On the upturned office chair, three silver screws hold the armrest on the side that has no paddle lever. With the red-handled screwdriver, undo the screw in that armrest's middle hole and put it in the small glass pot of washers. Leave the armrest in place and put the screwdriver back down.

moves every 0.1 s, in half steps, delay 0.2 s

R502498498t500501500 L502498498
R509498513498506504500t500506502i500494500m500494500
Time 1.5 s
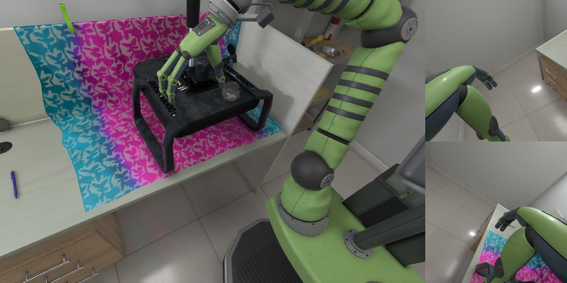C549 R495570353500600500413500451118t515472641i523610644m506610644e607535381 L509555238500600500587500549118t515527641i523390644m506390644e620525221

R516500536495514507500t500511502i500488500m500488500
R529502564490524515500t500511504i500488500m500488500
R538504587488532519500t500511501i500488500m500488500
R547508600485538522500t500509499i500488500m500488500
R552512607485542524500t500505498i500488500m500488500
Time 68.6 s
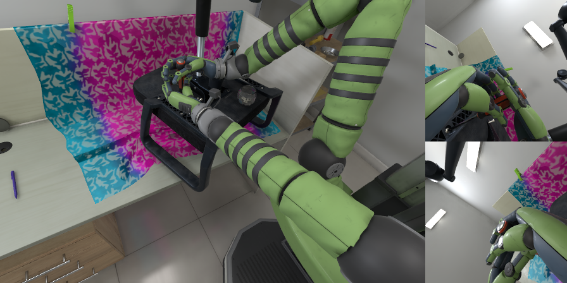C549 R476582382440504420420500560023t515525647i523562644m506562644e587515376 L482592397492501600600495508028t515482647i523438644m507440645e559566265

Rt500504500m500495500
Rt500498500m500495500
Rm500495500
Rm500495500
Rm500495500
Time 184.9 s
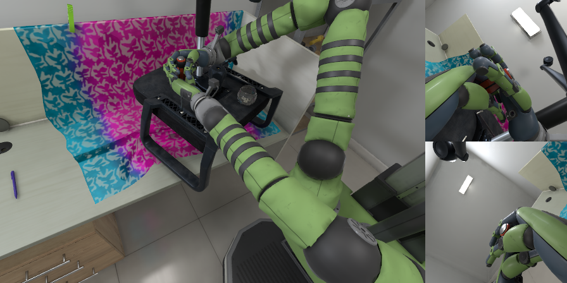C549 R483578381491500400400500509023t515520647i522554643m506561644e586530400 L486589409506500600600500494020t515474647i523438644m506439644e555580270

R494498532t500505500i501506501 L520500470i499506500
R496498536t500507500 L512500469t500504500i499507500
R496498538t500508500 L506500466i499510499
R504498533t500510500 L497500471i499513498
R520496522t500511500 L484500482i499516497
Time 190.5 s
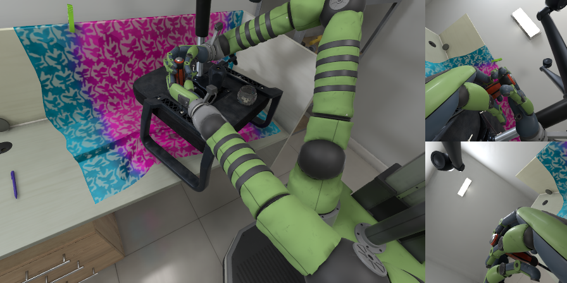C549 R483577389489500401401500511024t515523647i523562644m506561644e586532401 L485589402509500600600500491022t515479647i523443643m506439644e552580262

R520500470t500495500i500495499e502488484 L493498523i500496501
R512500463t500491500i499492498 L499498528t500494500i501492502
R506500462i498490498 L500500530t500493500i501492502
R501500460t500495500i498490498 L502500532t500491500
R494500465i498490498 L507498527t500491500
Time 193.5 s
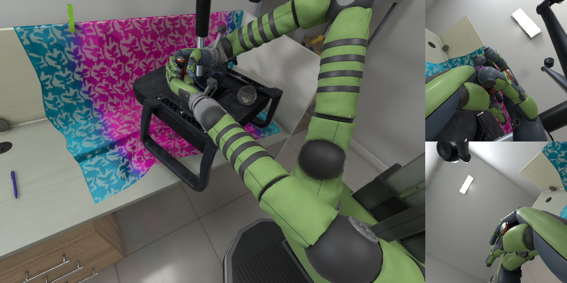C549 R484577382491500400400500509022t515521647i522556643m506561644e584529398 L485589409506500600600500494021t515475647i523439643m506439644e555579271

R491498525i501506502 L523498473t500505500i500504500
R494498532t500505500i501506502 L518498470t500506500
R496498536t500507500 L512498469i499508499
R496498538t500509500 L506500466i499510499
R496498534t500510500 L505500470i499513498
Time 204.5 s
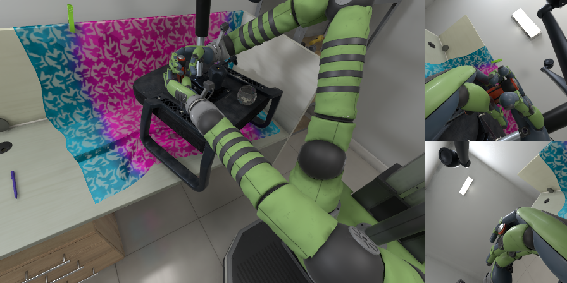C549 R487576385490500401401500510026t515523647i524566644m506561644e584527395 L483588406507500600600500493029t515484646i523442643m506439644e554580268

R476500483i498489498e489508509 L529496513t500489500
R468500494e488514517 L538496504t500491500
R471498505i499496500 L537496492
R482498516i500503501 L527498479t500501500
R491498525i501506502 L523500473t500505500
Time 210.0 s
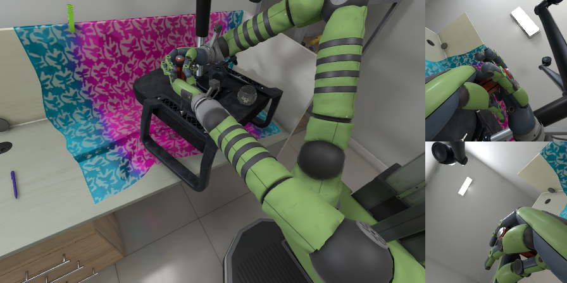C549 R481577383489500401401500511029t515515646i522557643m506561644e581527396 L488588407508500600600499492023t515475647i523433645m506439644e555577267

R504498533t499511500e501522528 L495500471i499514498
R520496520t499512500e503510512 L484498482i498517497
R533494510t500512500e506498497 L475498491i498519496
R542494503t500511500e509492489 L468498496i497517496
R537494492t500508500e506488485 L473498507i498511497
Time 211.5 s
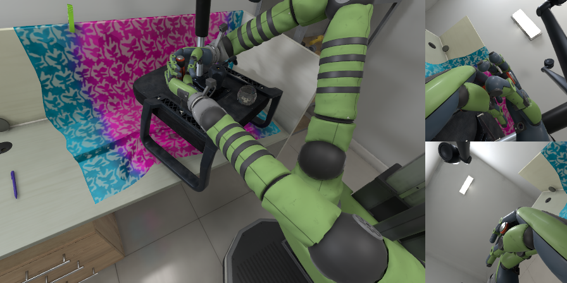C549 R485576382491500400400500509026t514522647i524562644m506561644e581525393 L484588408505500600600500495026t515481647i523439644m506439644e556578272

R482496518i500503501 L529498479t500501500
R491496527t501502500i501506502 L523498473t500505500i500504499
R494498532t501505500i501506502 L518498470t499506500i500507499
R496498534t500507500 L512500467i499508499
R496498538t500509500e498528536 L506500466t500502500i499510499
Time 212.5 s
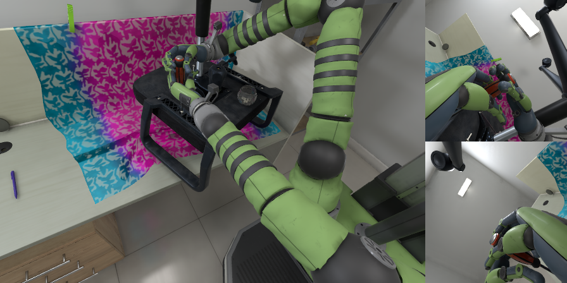C549 R481577389489500401401500511029t515517647i523560644m506561644e581529399 L487588402509500600600499491027t515479647i524433645m506439644e553576262

R528496481e502486482 L484498514
R520498470t500496500e498486482 L493498521i500496501
R512502463t500494500i499492498e494486479 L499498528t500494500i501491502
R505502460t500494500i499490498 L500500530t500492500i501491502
R501502460i499490498 L502500532t500491500
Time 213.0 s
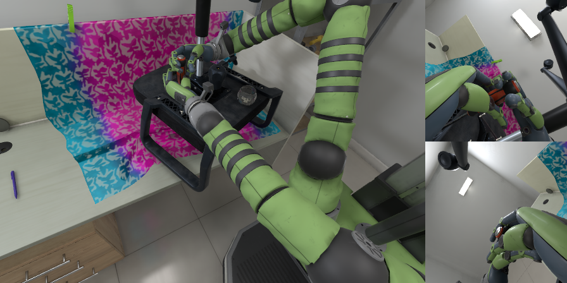C549 R487576387490500401401500510024t515525647i524567645m506561644e582526394 L483588404507500600600500493027t515485646i522446642m506439644e554579267

R494502465i499490498 L509498529t500490500
R485500472i498489498 L520496522t500489500
R476500483i498489498 L528496515t500488500
R469498492i498491498 L538496504
R471498505 L537496492
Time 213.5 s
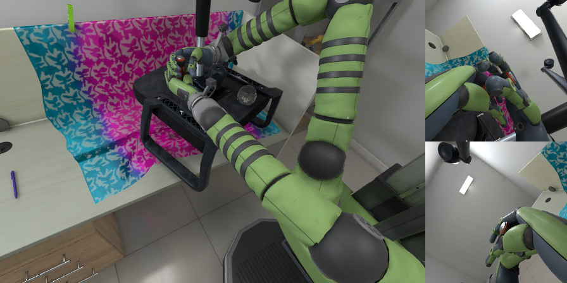C549 R485576382491500400400500509025t515521647i524560643m506561644e581525393 L484588409505500600600500495024t515478647i523439644m506439644e557578272

R482498516i500503501 L529498479t500501500
R491498527i501506502 L523498473t500505500
R494498532t499505500i501506502 L518498470t500506500i499506499
R496498536t499507500 L512500469i499508499
R496498538t499509500e498530536 L506500466i499510499
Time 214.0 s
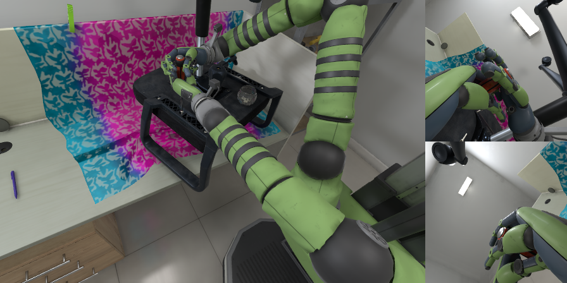C549 R481576384489500401401500511030t516515646i523558644m506561644e581528396 L488588406509500600600499491024t515476647i524433644m506439644e555576266

R496498534t499511500 L505500470t500501500i499513498
Rt499512500 L506500481i498516497
Rt500513500 Li498518497
R497496508t500514500 Li497520496
Rt500515500 Li497522495
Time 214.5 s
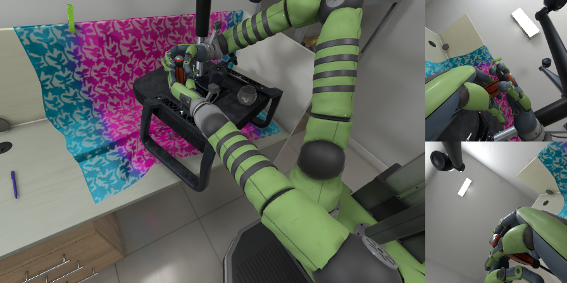C549 R481577389489500401401500511031t515515646i523560644m506561644e581530399 L487588402509500600600499491029t515479647i525429645m506439644e553575262

Rt500516500 Li497524494
Rt500517500 Li497525493
R505496507t500518500 L506500499i496525493
R520494504t500520499 L494498499i496526492
R532494504t500520499 L482500500i496525492
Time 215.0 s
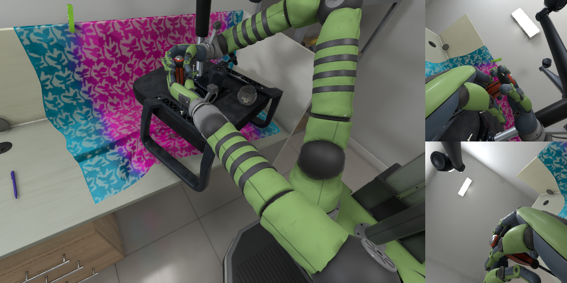C549 R481577389489500401401500511031t515515646i523560644m506561644e581530399 L487588401509500600600499491028t515479647i524432645m506439644e553576261

R538494500t501518499 L474500501i497521493
R535494494 L477500507i498515495
R526496483t502507500 L486502514i499507497
R517498472t501502500i499494498e494484479 L493502521i500502499
R512500463t501497500i498491497 L499502528t500493500i501497501
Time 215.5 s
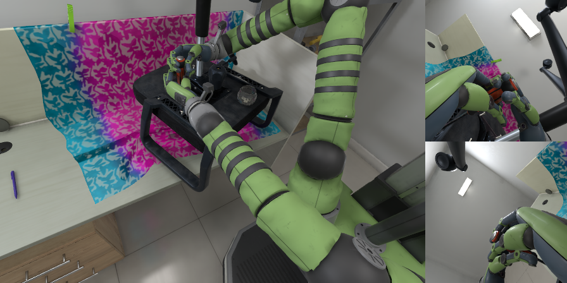C549 R485576389489500401401501511017t514532646i524566645m506561644e582528397 L483587402509500600600500491021t515483647i521453640m506439644e553579263

R506502462t500489500i498490497 L500502532t500492500i501494502
R503502460t500488501i498491498 L502502534t499491500i502491503
R494502465i498490499 L509498529t499490500i501489504
R485500472t499495500i498489499 L518496520t499489500i501491503
R476500483 L529496513t500488500
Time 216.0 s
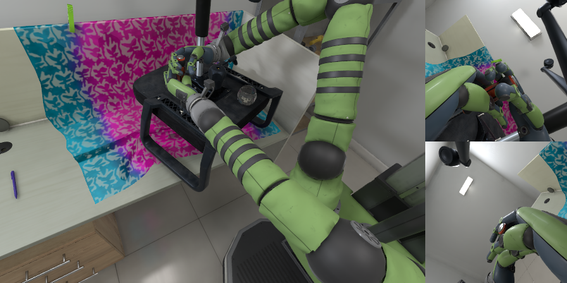C549 R486576384490500401401500510024t515524647i524566644m506561644e581525392 L483588407506500600600500494026t515484647i522446642m506439644e556579271

R469500492i499491499 L538496502
R471498503i499496499 L537498492e504472486
R482498516i500503500 L529498479t500501500e499472476
R489498525t500502500i501506501 L523498473t500505500
R494498532t500505500i501506501 L518498470t500506500i500506499
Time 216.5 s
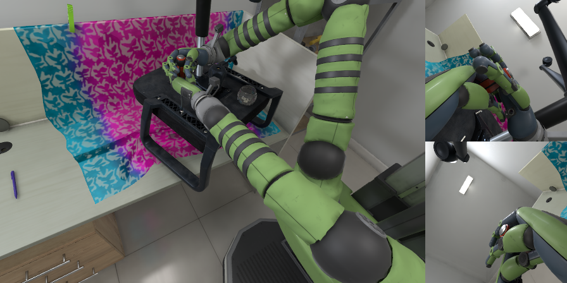C549 R482576382490500400400500510024t515519647i522554643m506561644e580526394 L487588409507500600600500493020t515473647i523436644m506439644e556576270

R496498536t500507500 L512500469i499508499
R496498538t500509500 L506500468i499511498
R504496533t500511500e501524528 L497500471t500501500i499513498
R520496520t500511500e503512512 L484500482i498516497
R533494510t499512500e504498496 L475498491i498517496
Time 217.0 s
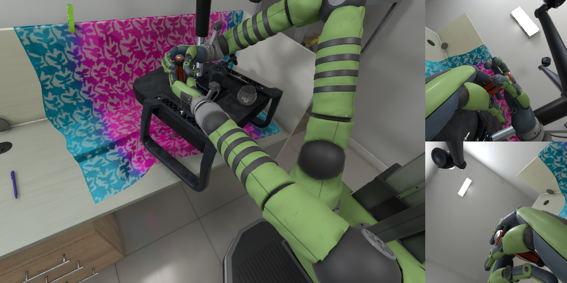C549 R481576387488500401401500512031t515515646i523560643m506561644e581528398 L488588403509500600600499491028t515478647i524430645m506439644e554575264

R540494503e507492489 L466498498i498516496
R537494492t500507500e506488485 L471498505i498510497
R528496481i500499500e502486482 L484498516i499504499
R518498470t500496500e496486479 L493498521i501494502
R512502463t500494500i499492499e492484479 L499498528t500494500i501491503
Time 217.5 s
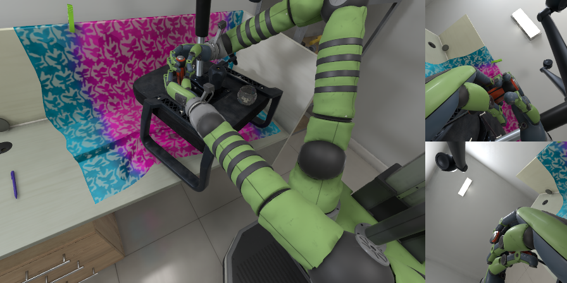C549 R485576389489500401401501511022t514527647i523565644m506561644e582528396 L484588402509500600600500491023t515482647i522448641m506439644e553578264

R504502462i499491499e490486479 L500498530t500493500i501492502
R503502460t500497500i498490499 L502500534t500491500
R494502465i498490498 L507498527t500491500
R485500472i498489498 L520498522t500490500
R476500481i498488498 L529498513t500489500
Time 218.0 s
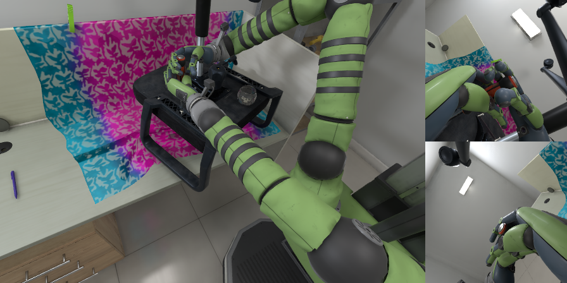C549 R486576385490500401401500510027t515522647i524566645m506561644e581525392 L483588407506500600600500494030t515484646i523439644m506439644e555578270

R469500492i498490498 L538496504t500491500
R471498505 L537496492
R482498516i500503500 L529496479t500499500
R491498525i501507501 L523498473t500505500
R495498530t500505500 L520498470t500506500i500507499
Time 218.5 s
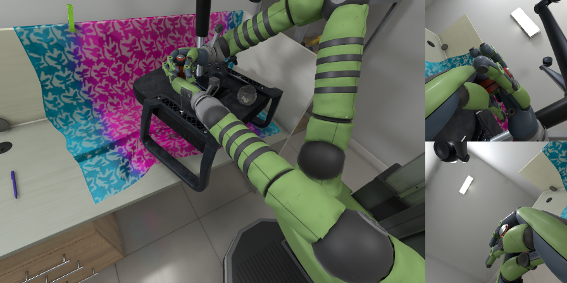C549 R482576382490500400400500510024t515518647i522553642m506561644e579526394 L487588409507500600600500493020t515473647i523436644m506439644e557576271

R496498534t500508500 L512498469i499508499
R496498538t500509500 L506500468i499510499
R504496535t500511500e503524529 L495498471i499513498
R520496522t500512500e505510513 L484498482i499516497
R533494510t500512500e504498498 L475498491i498518496
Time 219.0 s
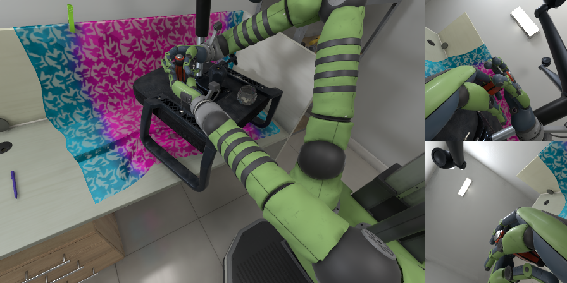C549 R481576387488500401401500512031t515515646i523560643m506561644e580528397 L488588403509500600600499491029t515479647i524430645m506439644e554575264

R540494503t500511500e507490491 L466498496i498517496
R537496492e506488487 L473498505i498510497
R528496481e502486482 L484498516i499504499
R520498470t500496500i500496500e496486479 L493498523i500497501
R512500463t500494500i499493499e493484477 L499498528t500494500i501492502
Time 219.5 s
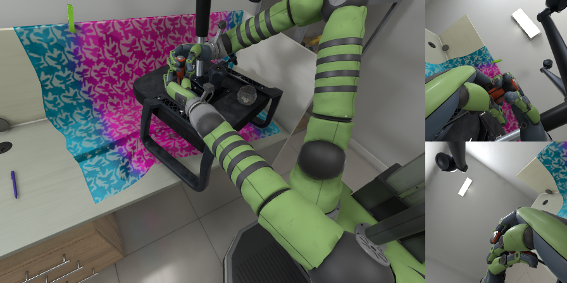C549 R485576389489500401401500511021t515527647i523565644m506561644e581527396 L484588402509500600600500491023t515482647i522448641m506439644e553578264

R506502462t500494500i499492499e490486479 L500500530t500493500i501491502
R501502458i498490499e488486479 L502500532t500491500
R494502465i498490498e489492487 L507498527t500490500
R485500472i498488498e490500499 L520498522t500490500
R476500481i498487498e493508509 L528498515t500489500
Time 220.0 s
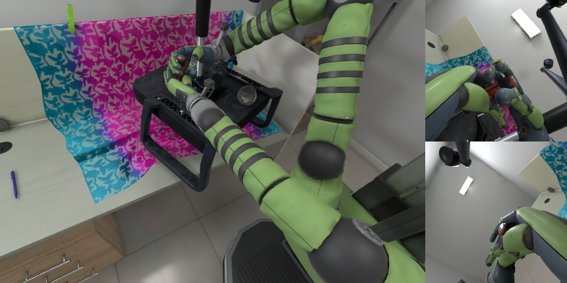C549 R486576384490500401401500510028t515522647i524567645m506561644e580524392 L483588407506500600600500494030t515484646i523440643m506439644e556578271

R469500492i498490498e494514519 L538496506t500491500
R471498505e497520526 L537496492
R482498516i500502500e501520528 L529496479t499500500
R491498527i501506501e504522531 L523498473t500505500
R494498532i501507502e504526535 L518498470t500506500i500506499
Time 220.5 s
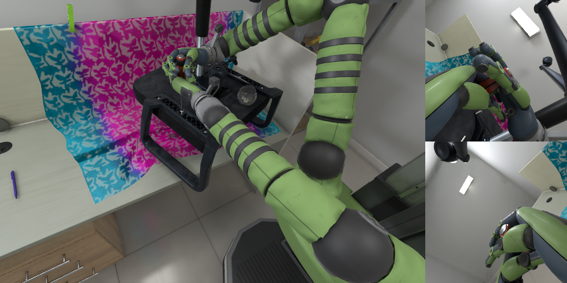C549 R482576382490500401401500510025t515518647i522553642m506561644e579526393 L487588409507500600600500493021t515473647i523435644m506439644e556576269

R496498536t499507500i501504501 L512498469i500508499
R496498538t499509500 L506500466i499510499
R496496534t499511500 L505500470t500501500i499513499
Rt499512500 Li498516498
R498496514t499512500 L509500489i497519496
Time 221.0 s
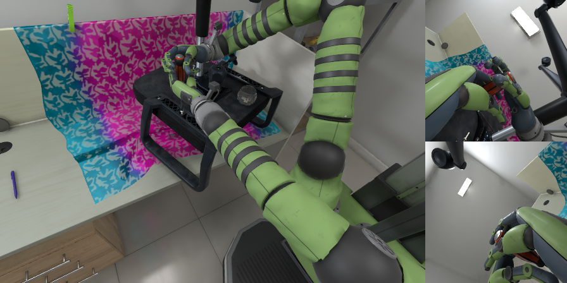C549 R481576387488500401401500512031t515515646i523560644m506561644e580529397 L487588403509500600600499491029t515478647i524429646m506439644e554574263

Rt500514500 Li497522495
Rt500515500 Li497523494
Rt500516500 Li497524494
Rt500517500 Li496525493
R505496507t500518500 L506500497i496526493
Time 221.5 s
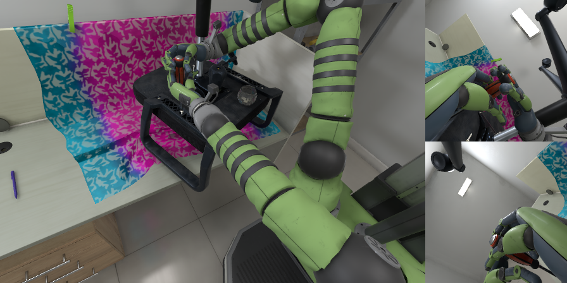C549 R481576389489500401401500511031t514515646i523561644m506561644e580529398 L487588401509500600600499491029t515479647i524431645m506439644e554575262

R520496504t501519499 L492500499i497526492
R532494504t501520499 L480500500i497525492
R538494500t501518499 L473498503i497521493
R535494494 L477498507
R526496483t501507499 L486500514i499507497
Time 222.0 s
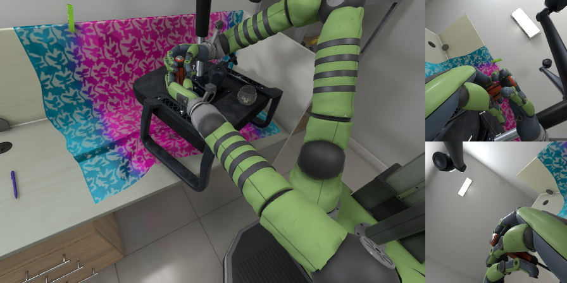C549 R483576389489500401401501511023t515524646i523561644m506561644e581528397 L485587401509500600600500491022t515479647i523444642m506439644e553576262

R518498470t501501500i499494499e492484479 L493500521i500502499
R510500463t500496500i498491498e489482475 L499500528t500493500i500497501
R504500462t500489501i498490498e487484474 L500502530t500491500i500494502
R503502460t500488501i498489498e487486476 L502500532t500490500i501491503
R494502465i498489498 L509498529t500490500i502489504
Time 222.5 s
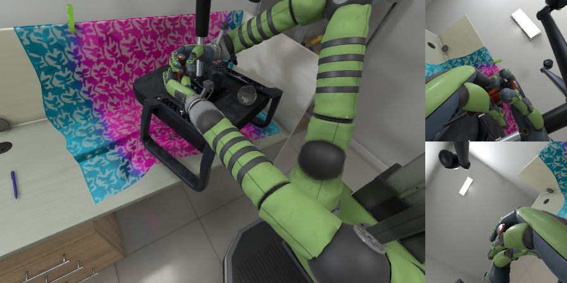C549 R487576386490500401401500510016t515534646i524567645m506561644e581525393 L483587405507500600600500493023t515485646i521454639m506439644e554578267

R487502472t500495500i498488498 L520498522t500490500i502491503
R476500483i498488498 L529498513t500489500
R469500492i498491498 L538496504t500491500
R471498505 L537498492t500495500i500499500
R482496516i500503501 L529498479t500501500
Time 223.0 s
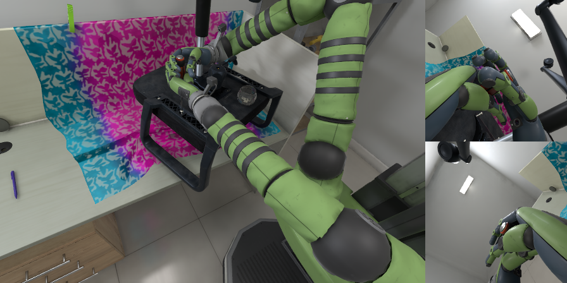C549 R484576382491500400400500509023t515521647i523557643m506561644e579524392 L485588409505500600600500495022t515477647i523440644m506439644e557577272

R491496527t499503500i501507502 L523498473t500505500
R494496532t499506500 L518498470t500506500i499506499
R496498536t499508500i501504501 L512500469t500505500i499508499
R496498538t499509500 L506500466i499511499
R504498533t499511500e502524530 L495500471i499513498
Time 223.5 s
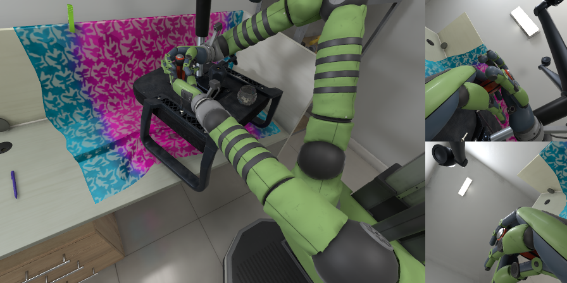C549 R481576385489500401401500511031t515515646i523560644m506561644e580527396 L488587405509500600600499491027t515477647i524431645m506439644e555575265

R520496520t499512500e503510512 L484498482i498517497
R533496510t500512500e504498498 L473498491i497519496
R540494503t500511500 L468498496i497517496
R537496492t501508500 L473500505i498511497
R529496479i500499499 L484498516i500504498
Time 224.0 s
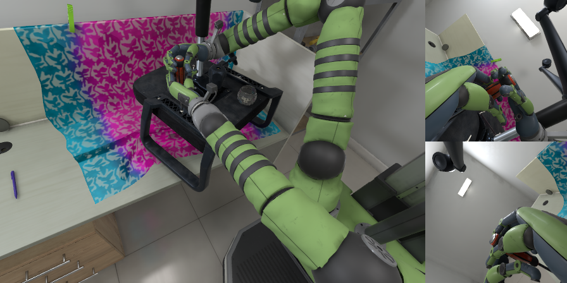C549 R483576389489500401401501511024t514523646i523561644m506561644e581528396 L485587402509500600600500491023t515479647i523442643m506439644e553577263

R520498470t501496500 L493498523t500496500i501498500
R512500463t500493500i499492498 L499498528i501492502
R506500462i498491498 L500500530t500492500i501491503
R501502460i498491498 L502500532t500491500
R494502465i498490499 L507498527t500490500i501497501
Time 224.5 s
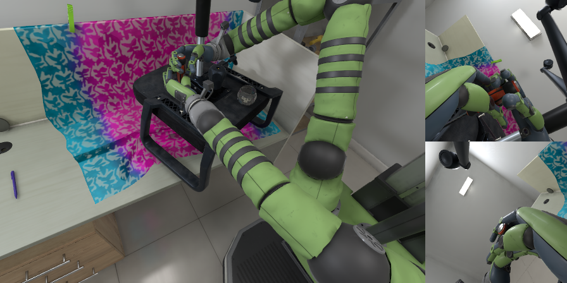C549 R487576387490500401401500510025t515524647i524566644m506561644e581525393 L483587405507500600600500493027t515485646i522446642m506439644e554578267

R485502472t500499500i498489499 L520498522t500490500
R476500481i498488499 L528498515t500489500i500499500
R469500492i498490498e490514517 L538496504e506478497
R471498505i499495499 L537498492
R482498516i501503500 L529496479t499500500
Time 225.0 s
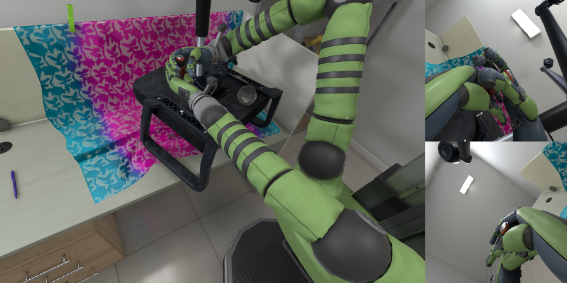C549 R484576381491500400400500509023t515521647i522556643m506561644e579525392 L485588409506500600600500494021t515475647i523439644m506439644e557576272

R491498527i501506501 L523498473t500505500i500504499
R494496532t500506500i501506501 L518498470t500506500i500507499
R496496536 L512498469i499508499
R496498538t500509500 L506500466i499511499
R504498533t500511500i500501500 L496500469i499513498
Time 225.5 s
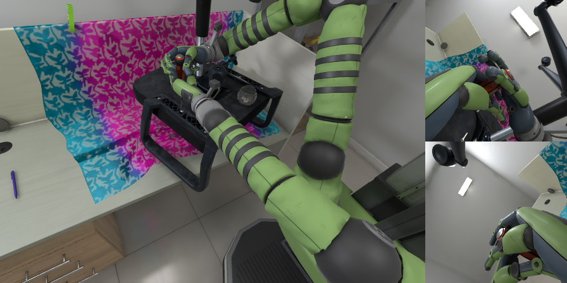C549 R481576384489500401401500511031t515515646i523559643m506561644e579526394 L488587406509500600600499491026t515477647i524432644m506439644e556574267

R520496520t500512500 L484498482i498516497
R533496510t500512500e506498499 L473498491i498519496
R540494503t500511500e505490489 L466498498i498517496
R537494492t500508500e502486482 L473498507i498511497
R528496481t500504500i500499500e498486480 L484498514i499504499
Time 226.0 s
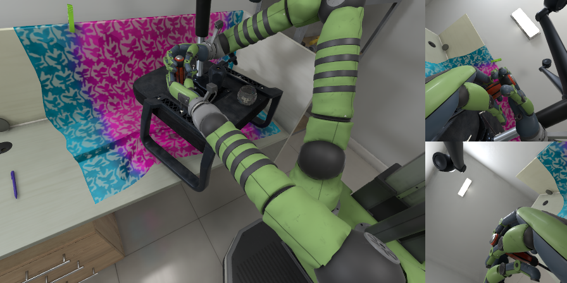C549 R483576389489500401401500511025t515521647i523561643m506561644e581528397 L485587402509500600600500491024t515479647i523439644m506439644e554575263

R520498470t500496500e494484479 L493498521i500498500
R512500463t500493500i499493499e491484477 L499500526t500494500i501492502
R505502460i499491499e489484477 L500500530t500493500i501491502
R501502460i499490499 L502500532t500491500
R494502465i498490498 L507496527t500491500
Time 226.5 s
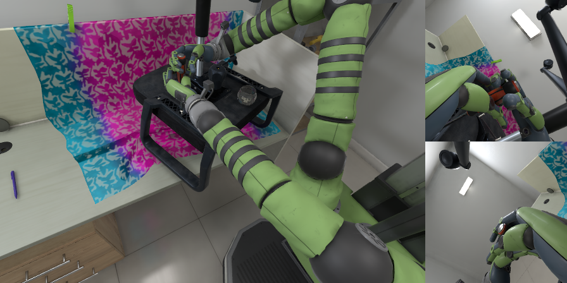C549 R487575386490500401401500510026t515523647i524566645m506561644e580524392 L483588405507500600600500493028t515484646i522444643m506439644e555577269

R485502472t500499500i498488498 L520496522t500489500
R476500483i497488498 L528496515t500489500
R468500494i498490498 L538496504t500491500i500499500
R471498505 L537496492
R482498516i500503500 L527498477t501500500
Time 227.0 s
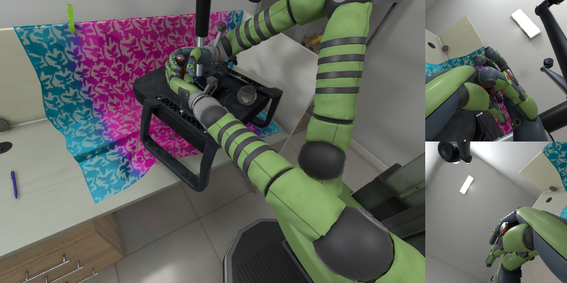C549 R484576382491500400400500509023t515521647i522556643m506561644e578525392 L485588409506500600600500494021t515475647i523440643m506439644e558575272

R491496525t500503500i501507501 L521498472t500505500
R494496532t500506500 L518498470t500506500i500507500
R496498536i501504501 L512498469i500508500
R496498538t500509500 L506500466i499511499
R496498534t499511500 L505498470i499514498
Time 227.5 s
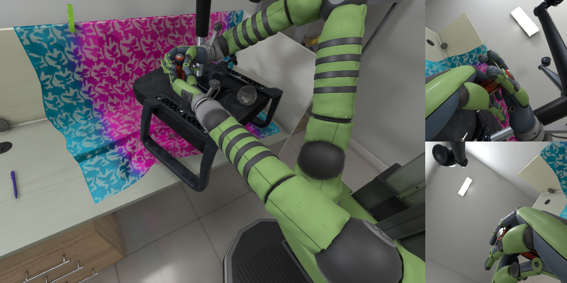C549 R481576385489500401401500511031t515515646i523560643m506561644e579527395 L488587405509500600600499491028t515478647i524431645m506439644e555574266

Rt499512500 L506500481i498517497
Rt499513500 Li498520496
Rt500514500 Li497521495
R497496508t500515500 Li497523494
Rt500516500e494512513 Li497524493
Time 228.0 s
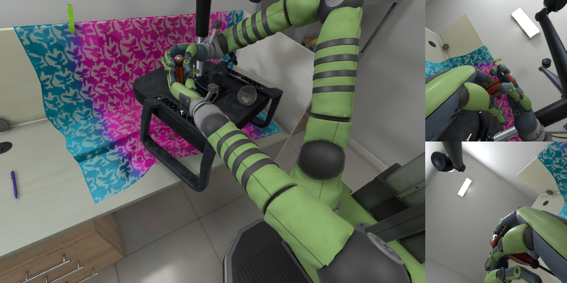C549 R481576389489500401401500511032t515515646i523561644m506561644e580529398 L487587401509500600600499491029t515479647i525429646m506439644e554573262

Rt500518500 Li497525493
Rt500519499 Li497525493
Rt500520499 Li496525493
Rt500521499 L516498498i496526492
Rt500520499 Li496527492
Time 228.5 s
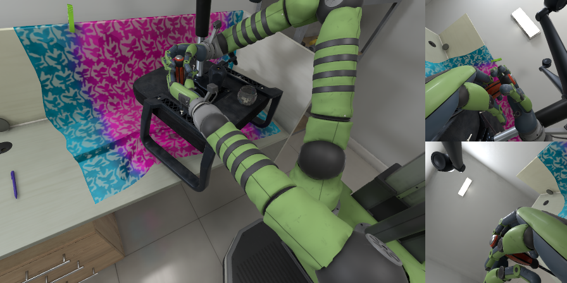C549 R481576389489500401401500511031t515515646i523561644m506561644e580529398 L486587401509500600600499491027t515479647i525433645m506439644e554574262

R499494508t500520499 L516500498i496527491
R511494507 L504498500i496528491
R524494505t500521499 L490498501
R534494504 L480498502i496526491
R536494500 L475498503i497520492
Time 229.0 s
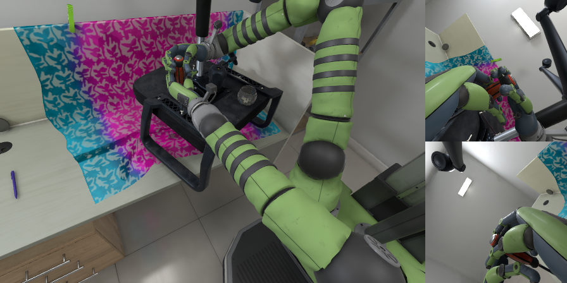C549 R482576389489500401401500511026t514520647i523561644m506561644e580528397 L485587401510500600600499490024t515479647i523440643m506439644e554575262

R531494490 L484500512i498512495
R523496478t502507499i499496499 L492502519i499506497
R514498467t502500500i499492499e491484477 L499502526t500494500i500501500
R508500463t501495500i498490498e487482474 L500502530t500491500i501497501
R502502462t500487501i498489498e485484474 L502502532t500490500i501494502
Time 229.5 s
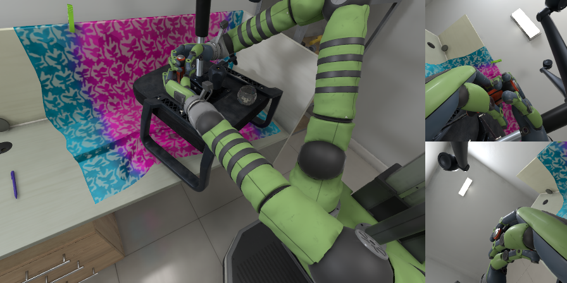C549 R486576388489500401401500511014t515537646i524568645m506562644e581526394 L483587403508500600600500492022t515485646i520456638m506439644e554577266

R498502462t499487501i498489498e486486478 L504500531t500490500i502489504
R490502469t499490501i498488498e489496493 L513498524t500490500i502488504
R481502476t500495500i498487498 L522496517t500489500i501491503
R471500489t500498500i498489498 L533496508t500490500i500495501
R470498498 L538496498
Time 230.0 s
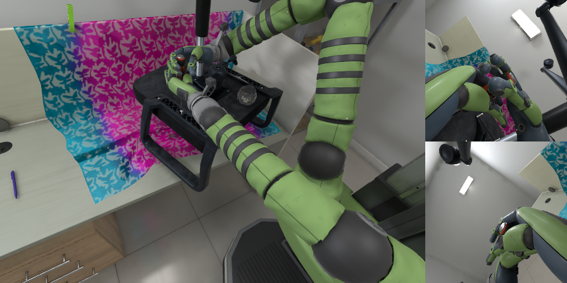C549 R485576382491500400400500509024t515522647i523561644m506561644e578524390 L484588409505500600600500495024t515480647i523443643m506439644e557576273

R477496511i500499500 L534496486i500499500
R487496523i501506501 L525498475t500503500
R493496529t500504500i501507502 L520498470t500506500
R496498534t500507500i501506501 L514500469i500506499
R496498536t500508500 L508500469t500504500i500509499
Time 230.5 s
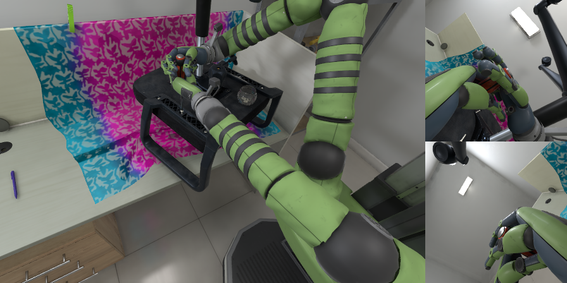C549 R481576383489500401401500511028t515516647i522555643m506561644e578525393 L487587407508500600600500492021t515473647i523434644m506439644e556574269

R500498536t500510500 L502500466i499512499
R511496525t500511500 L489498477i498514498
R526496515t500512500e505504507 L477498487i498518497
R538494506t500512500e505494493 L468498494i498519496
R540496499t500510500e504488484 L468498500i498514496
